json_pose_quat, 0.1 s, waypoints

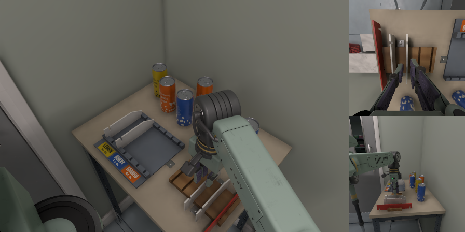R 550 8 84, 0 1 -100, -9 100 1, 16. Base. Camera 290 -186 645, 44 53 -72, 76 -65 -1
{"arm": {"position": [0.550, 0.008, 0.084], "rotation": [0.001, 0.044, -0.999, -0.003], "gripper": 0.016}, "base": [0.000, 0.000, 0.000]}

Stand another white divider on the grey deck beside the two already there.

{"arm": {"position": [0.551, 0.008, 0.052], "rotation": [-0.001, 0.044, -0.999, 0.000]}}
